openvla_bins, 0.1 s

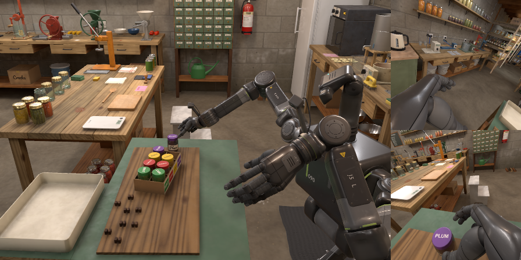R -76 9 1700, -70 63 34, 4 -44 90, 68, tips 15 5 125, 24 88 126, 6 88 125, -10 40 66, -22 39 59. L 102 105 759, -73 38 57, 46 -34 82, 96, tips 15 12 123, 21 -106 124, 4 -106 125, -13 -107 122, -28 -104 102. Base. Camera 871, 0 -90 -43

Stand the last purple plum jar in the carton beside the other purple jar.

124 132 130 128 130 129 181 128 128 128 128 128 128 128 128 128 128 128 128 128 128 128 128 128 128 128 128 128 255 128 128 128 128 128 128 128 128 128 128 128 128 128 128 128 128 128 128
